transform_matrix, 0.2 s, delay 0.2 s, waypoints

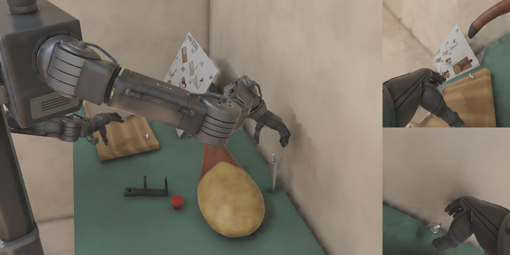R 611 -264 185, -1 0 -100, 82 -57 -1, 62, tips 12 2 104, 18 76 105, 3 77 105, -10 77 102, -23 78 90. L 319 211 85, 49 18 -85, -80 -28 -52, 81, tips 13 10 103, 18 -89 104, 3 -90 105, -10 -90 102, -24 -88 86. Base. Camera -202 -1007 909, 49 69 -53, 81 -58 -1
right matrix: 0.571 0.821 -0.006 0.611 0.821 -0.571 0.003 -0.264 0.000 -0.006 -1.000 0.185; gripper: 0.062; thumb: 0.012 0.002 0.104; index: 0.018 0.076 0.105; middle: 0.003 0.077 0.105; ring: -0.010 0.077 0.102; little: -0.023 0.078 0.090
left matrix: 0.335 -0.803 0.492 0.319 -0.942 -0.285 0.177 0.211 -0.002 -0.523 -0.852 0.085; gripper: 0.081; thumb: 0.013 0.010 0.103; index: 0.018 -0.089 0.104; middle: 0.003 -0.090 0.105; ring: -0.010 -0.090 0.102; little: -0.024 -0.088 0.086
base: 0.000 0.000 0.000

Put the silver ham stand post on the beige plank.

right matrix: 0.634 0.773 0.005 0.617 0.773 -0.634 -0.002 -0.280 0.002 0.005 -1.000 0.172; thumb: 0.012 0.001 0.104; little: -0.023 0.078 0.091
left matrix: 0.347 -0.799 0.492 0.319 -0.938 -0.293 0.187 0.212 -0.005 -0.526 -0.850 0.085; middle: 0.003 -0.089 0.105; ring: -0.011 -0.090 0.102
